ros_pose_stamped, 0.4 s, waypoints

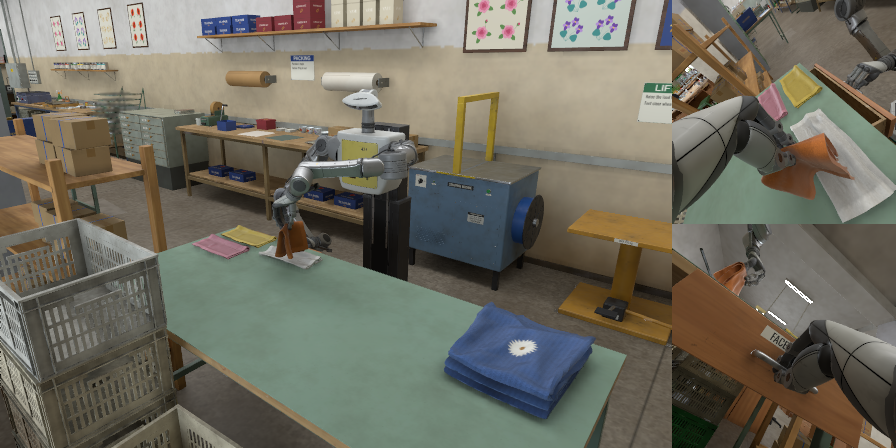R 397 -194 692, 91 0 -42, 42 0 91, 0, tips 18 45 134, 25 55 135, 7 51 134, -11 54 132. L 663 52 969, -1 0 -100, -2 100 0, 4, tips 16 -34 135, 27 -53 135, 5 -56 137, -11 -52 131. Base. Camera 1885 1365 1600, -71 -62 -33, -65 76 -1
right_pose: {position: {x: 0.3971, y: -0.1939, z: 0.6919}, orientation: {x: 0.596, y: 0.597, z: 0.380, w: 0.380}}
right_gripper: {position: 0.0000}
right_thumb: {thumb_x: 0.0177, thumb_y: 0.0449, thumb_z: 0.1336}
right_index: {index_x: 0.0252, index_y: 0.0546, index_z: 0.1354}
right_middle: {middle_x: 0.0069, middle_y: 0.0509, middle_z: 0.1339}
right_ring: {ring_x: -0.0108, ring_y: 0.0544, ring_z: 0.1317}
left_pose: {position: {x: 0.6631, y: 0.0518, z: 0.9687}, orientation: {x: 0.009, y: -1.000, z: 0.001, w: 0.003}}
left_gripper: {position: 0.0037}
left_thumb: {thumb_x: 0.0158, thumb_y: -0.0345, thumb_z: 0.1352}
left_index: {index_x: 0.0273, index_y: -0.0529, index_z: 0.1353}
left_middle: {middle_x: 0.0051, middle_y: -0.0559, middle_z: 0.1366}
left_ring: {ring_x: -0.0112, ring_y: -0.0520, ring_z: 0.1314}
base: {forward: 0.0000, left: 0.0000, turn_left: 0.000}

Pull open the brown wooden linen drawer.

right_pose: {position: {x: 0.3564, y: -0.1923, z: 0.6945}, orientation: {x: 0.597, y: 0.596, z: 0.381, w: 0.379}}
right_thumb: {thumb_x: 0.0196, thumb_y: 0.0713, thumb_z: 0.1216}
right_index: {index_x: 0.0202, index_y: 0.0360, index_z: 0.1267}
right_middle: {middle_x: 0.0059, middle_y: 0.0443, middle_z: 0.1307}
right_ring: {ring_x: -0.0107, ring_y: 0.0481, ring_z: 0.1286}
left_pose: {position: {x: 0.6619, y: 0.0520, z: 0.9699}, orientation: {x: 0.009, y: -1.000, z: 0.001, w: 0.003}}
left_gripper: {position: 0.0000}
left_thumb: {thumb_x: 0.0207, thumb_y: -0.0708, thumb_z: 0.1200}
left_index: {index_x: 0.0193, index_y: -0.0346, index_z: 0.1268}
left_middle: {middle_x: 0.0054, middle_y: -0.0435, middle_z: 0.1301}
left_ring: {ring_x: -0.0112, ring_y: -0.0517, ring_z: 0.1317}
base: {forward: 0.0003, left: -0.0001, turn_left: 0.000}
